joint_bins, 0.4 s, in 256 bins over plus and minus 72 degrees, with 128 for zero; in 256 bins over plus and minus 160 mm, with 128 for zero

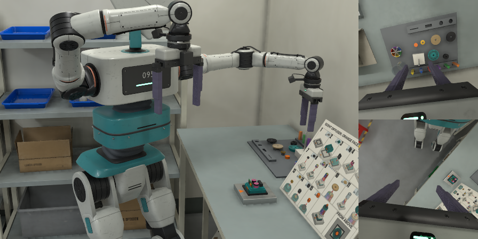R joints 133 22 -104 85 -51 98 -120, 431 -93 1166, 0 0 -100, 0 100 0, 128. L joints 109 87 -108 71 91 -92 41, 366 650 933, 0 -1 -100, -84 54 -1, 70. Torso joints 352. Base. Camera 1350 -830 1514, -74 60 -31, 62 78 1

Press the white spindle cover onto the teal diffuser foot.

128 128 128 128 128 128 128 255 110 125 120 125 137 152 125 139 128 128 128 128
